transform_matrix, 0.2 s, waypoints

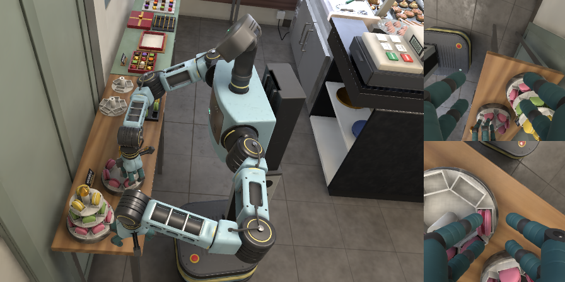R 415 61 101, 0 0 -100, -41 91 0, 25, tips 18 -20 131, 19 21 131, -19 21 131, -19 -20 131. L 411 374 241, 2 -21 -98, 99 11 0, 63, tips 19 40 131, 19 -40 131, -19 -40 131, -19 40 131. Base. Camera 378 896 1203, -19 -66 -73, -98 16 11
right matrix: -0.913 -0.408 0.003 0.415 -0.408 0.913 0.003 0.061 -0.004 0.002 -1.000 0.101; gripper: 0.025; thumb: 0.018 -0.020 0.131; index: 0.019 0.021 0.131; middle: -0.019 0.021 0.131; ring: -0.019 -0.020 0.131
left matrix: -0.110 0.994 0.024 0.411 0.972 0.113 -0.206 0.374 -0.207 0.001 -0.978 0.241; gripper: 0.063; thumb: 0.019 0.040 0.131; index: 0.019 -0.040 0.131; middle: -0.019 -0.040 0.131; ring: -0.019 0.040 0.131
base: 0.000 0.000 0.000

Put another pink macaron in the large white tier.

right matrix: -0.859 -0.512 -0.002 0.352 -0.512 0.859 0.005 -0.014 -0.001 0.006 -1.000 0.105
left matrix: -0.103 0.994 0.022 0.411 0.973 0.106 -0.204 0.374 -0.205 0.000 -0.979 0.241
